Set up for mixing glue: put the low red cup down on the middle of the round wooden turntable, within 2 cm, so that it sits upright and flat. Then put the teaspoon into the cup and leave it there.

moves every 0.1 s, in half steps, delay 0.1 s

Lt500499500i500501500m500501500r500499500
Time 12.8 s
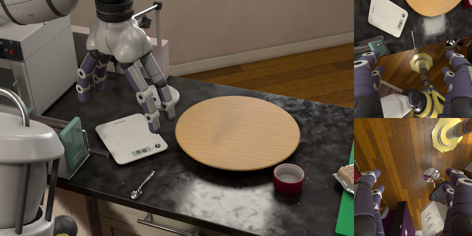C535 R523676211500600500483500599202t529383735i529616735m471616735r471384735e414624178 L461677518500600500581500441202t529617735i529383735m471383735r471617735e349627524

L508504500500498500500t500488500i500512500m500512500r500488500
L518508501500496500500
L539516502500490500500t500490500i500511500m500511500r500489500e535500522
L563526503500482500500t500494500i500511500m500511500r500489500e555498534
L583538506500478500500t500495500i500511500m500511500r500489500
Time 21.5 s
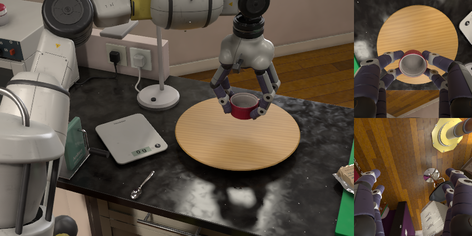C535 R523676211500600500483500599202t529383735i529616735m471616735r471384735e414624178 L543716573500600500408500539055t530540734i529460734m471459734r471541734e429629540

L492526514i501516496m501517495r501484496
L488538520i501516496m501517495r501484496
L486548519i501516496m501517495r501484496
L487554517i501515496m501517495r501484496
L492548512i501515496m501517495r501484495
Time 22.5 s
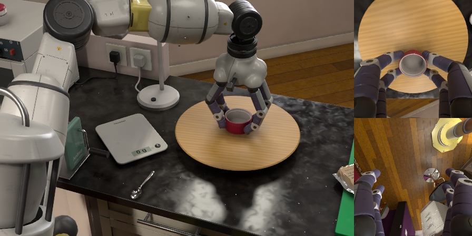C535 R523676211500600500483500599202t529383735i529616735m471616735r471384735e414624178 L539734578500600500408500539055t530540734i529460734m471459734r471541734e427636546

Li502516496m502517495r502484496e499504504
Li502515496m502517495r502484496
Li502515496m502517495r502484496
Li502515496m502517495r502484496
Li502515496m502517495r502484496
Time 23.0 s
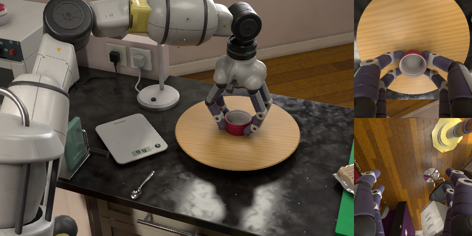C535 R523676211500600500483500599202t529383735i529616735m471616735r471384735e414624178 L539735578500600500408500539055t530540734i529460734m471459734r471541734e427636546

L500502500i502515496m502517495r502484496
L500506500i502515496m502517495r502484496
L500498500i502515496m502517495r502484496
Li502515496m502517495r502484496
L500500500i502515496m502517495r502484496
Li502515496m502517495r502484496
Li502515496m502517495r502484496
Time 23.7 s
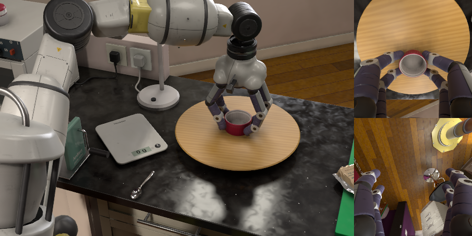C535 R523676211500600500483500599202t529383735i529616735m471616735r471384735e414624178 L539735578500600500408500539055t530540734i529460734m471459734r471541734e427636546

Li502515496m502517495r502484496
Li502515496m502517495r502484496
Lt499498501i502506500m502508499r502493500
Lt499522507i501482506m501483506r501517506
Lt499548507i501447506m501453507r501552506
Lt500562500i500446504m500446504r500554503
Lt500547494i500454497m500453497r500553494
Lt500525494i500470494m500466493
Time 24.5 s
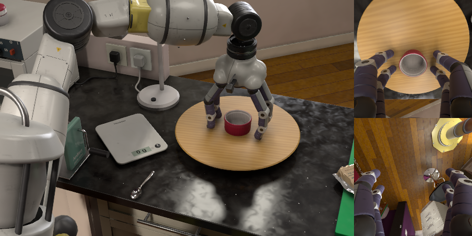C535 R523676211500600500483500599202t529383735i529616735m471616735r471384735e414624178 L539735578500600500408500539165t529599740i529408741m471410741r471592740e427636546

Lt500511497i500481494r500518495
Li500490497r500506498
hold
Lt500502500
Lt500496500i500504500m500503500r500496500
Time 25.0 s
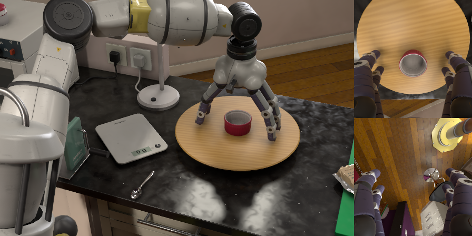C535 R523676211500600500483500599202t529383735i529616735m471616735r471384735e414624178 L539735578500600500408500539202t529616735i529383735m471384735r471616734e427636546

L500490500t500487500i500512500m500512500r500488500
L500476500i500511500r500488500
L500450500t500492499i500510499m500511499r500489499
L495426496t500495500i500510500m500511500r500489500
L477424477t500495500i500511500m500511500r500488500
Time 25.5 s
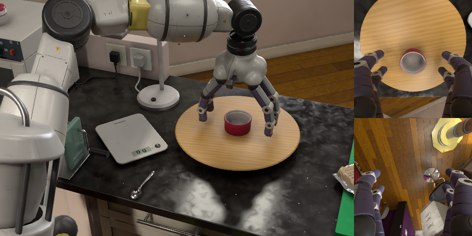C535 R523676211500600500483500599202t529383735i529616735m471616735r471384735e414624178 L539727578500600500408500539179t529602735i529399735m471399735r471600734e426633544

L453436458t500494500i500511500m500512500r500487500
L433464442t500493500i500511500m500511500r500488500e420482497
L421490433t500492500i500511500m500512500r500488500
L416508429498500501500t500492500i500511500m500512500r500487500
L418510428t500491500i500511500m500512500r500488500
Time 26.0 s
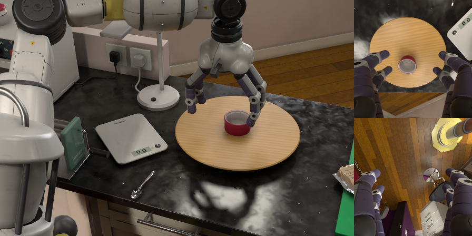C535 R523676211500600501483499599202t529383735i529616735m471616735r471384735e414624178 L524716565501600502408500539149t529591735i529416735m471418735r471580734e404628542

L417510425495500503500t500491500i500512500m500512500r500488500
L418508428t500490500i500512500m500512500r500488500e419510499
L416510427t500490500i500512500m500512500r500488500
L418510430t500490500i500512500m500512500r500488500
L416510427t500490500i500512500m500512500r500490500
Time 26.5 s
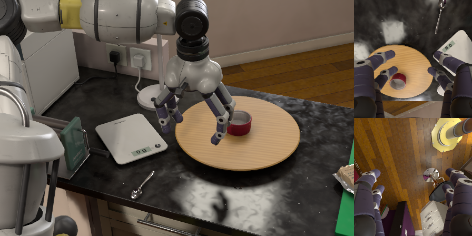C535 R523676211500600501483499599202t529383735i529616735m471616735r471384735e414624178 L502719545502600502408501539115t529575735i529435735m471437735r471561734e380629540

L416510427495500503500t500490500i500511500m500505500r500495500
L416516427t500489500i500505500m500505500r500497500e427514486
L421526433t500488500i500503500e435516488
L435546443t500499500i500502500m500502500r500498500e450518495
L453560458t500497499i500509499m500508499r500492499
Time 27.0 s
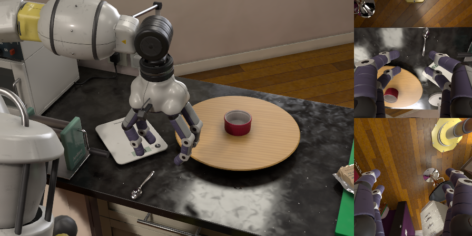C535 R523676211500600501483499599202t529383735i529616735m471616735r471384735e414624178 L480724527503600502408502538086t529557735i529446735m471447735r471554734e359632535

L475558479i500502500m500502500r500499500
L491542493t500491499i500507499m500508499r500493499
L499520498t500496500i500496500m500496500r500504500
hold
L500500500r500505501
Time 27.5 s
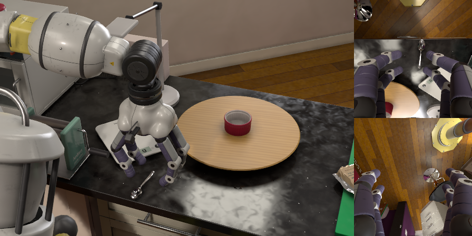C535 R523676211500600500483500599202t529383735i529616735m471616735r471384735e414624178 L475735523501600500408501539078t529552734i529449734m471449734r471551734e358634537

hold
hold
L500504500
L501508498
L501510498
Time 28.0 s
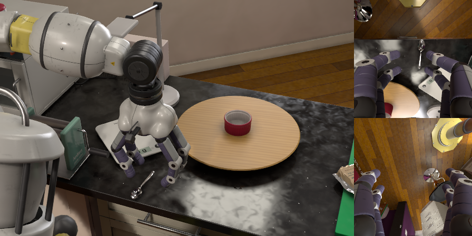C535 R523676211500600500483500599202t529383735i529616735m471616735r471384735e414624178 L475735523501600500408501539080t529553734i529448734m471447734r471553735e358634537

L500510500
L500510500
L500510500
L500510500
L500510500
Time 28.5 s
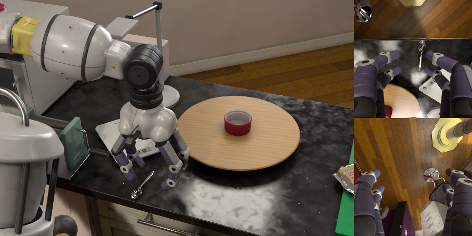C535 R523676211500600500483500599202t529383735i529616735m471616735r471384735e414624178 L475738522501600500408501539080t529553734i529448734m471447734r471553735e359635537

L498512499
L499512502
L499510502
L500510500
L501510498
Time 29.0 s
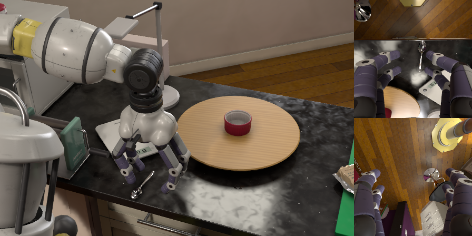C535 R523676211500600500483500599202t529383735i529616735m471616735r471384735e414624178 L475741523501600500408501539080t529553734i529448734m471447734r471553735e359635538

L500510500
L500510500
L500512500
L500512500
L500510500e498510508
